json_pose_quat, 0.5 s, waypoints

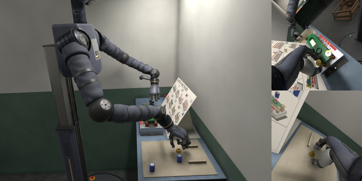R 555 -236 890, 0 0 -100, 99 -14 0, 37, tips 15 21 124, 24 73 125, 6 73 125, -10 41 66, -21 39 59. L 447 186 959, 0 0 -100, 12 99 0, 30, tips 15 -24 125, 24 -69 125, 7 -69 125, -10 -40 66, -22 -39 60. Base. Camera 369 -1039 1475, -3 95 -32, 100 2 -4
{"right": {"position": [0.555, -0.236, 0.890], "rotation": [0.000, 0.755, 0.656, -0.001], "gripper": 0.037, "thumb": [0.015, 0.021, 0.124], "index": [0.024, 0.073, 0.125], "middle": [0.006, 0.073, 0.125], "ring": [-0.010, 0.041, 0.066], "little": [-0.021, 0.039, 0.059]}, "left": {"position": [0.447, 0.186, 0.959], "rotation": [0.000, -0.058, -0.998, -0.002], "gripper": 0.030, "thumb": [0.015, -0.024, 0.125], "index": [0.024, -0.069, 0.125], "middle": [0.007, -0.069, 0.125], "ring": [-0.010, -0.040, 0.066], "little": [-0.022, -0.039, 0.060]}, "base": [0.000, 0.000, 0.000]}

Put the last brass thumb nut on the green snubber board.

{"right": {"position": [0.554, -0.234, 0.877], "rotation": [0.001, 0.759, 0.651, 0.000], "gripper": 0.029, "thumb": [0.015, 0.025, 0.124], "index": [0.024, 0.069, 0.125], "middle": [0.006, 0.069, 0.125]}, "left": {"ring": [-0.010, -0.040, 0.065], "little": [-0.021, -0.039, 0.060]}}
